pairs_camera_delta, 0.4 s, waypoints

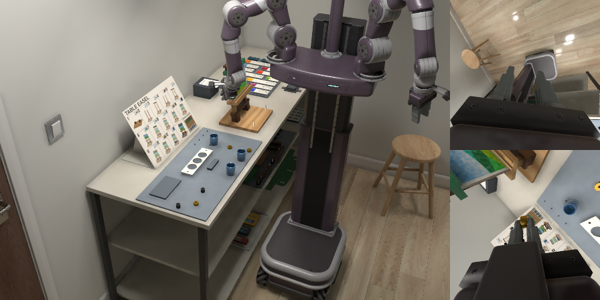R -4 -253 2264, -23 26 94, 23 95 -20, 12. L 721 -126 1784, 19 69 69, -79 53 -31, 40. Base. Camera 2112, 0 -83 -56

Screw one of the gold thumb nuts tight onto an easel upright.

R: position x=+3 y=-3 z=+1 rotation rx=-0.1 ry=-0.2 rz=+0.1 grip=-12 | L: position x=+4 y=-2 z=+2 rotation rx=-0.1 ry=-0.1 rz=+0.1 | base forward=-93 left=+31 turn_left=-2.0
